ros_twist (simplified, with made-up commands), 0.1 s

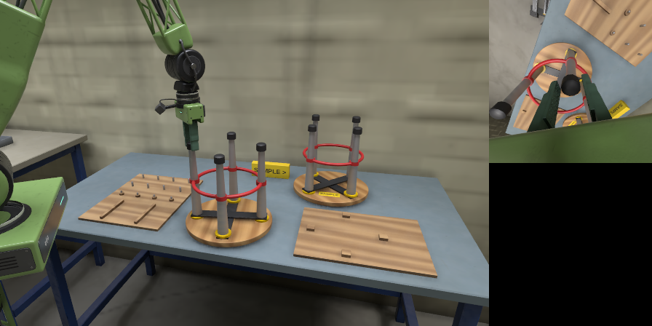R 563 141 249, 0 0 -100, -20 98 0, 38. Base. Camera 422 -827 584, 28 89 -37, 95 -31 -2

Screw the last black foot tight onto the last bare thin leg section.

twist: {linear: {x: 0.000, y: 0.000, z: 0.000}, angular: {x: 0.00, y: 0.00, z: 1.52}}
gripper: {position: 0.038}
cmd_vel: {linear: {x: 0.000, y: 0.000}, angular: {z: 0.00}}
